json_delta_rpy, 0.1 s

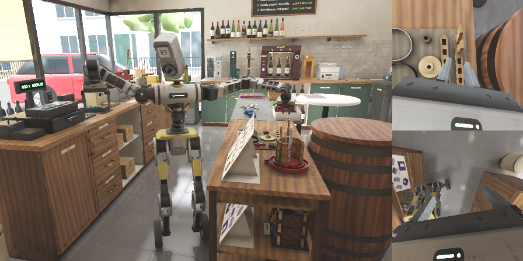R 303 -453 376, 0 0 -100, 0 -100 0, 110. L 60 762 217, -41 31 -86, 61 79 0, 30. Base. Camera 1791 -193 645, -94 17 -28, 18 98 -2

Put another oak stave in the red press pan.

{"left": {"position": {"x": -13.8, "y": 13.6, "z": -9.4}, "rotation": {"roll": 0.0, "pitch": -0.1, "yaw": 4.0}}}
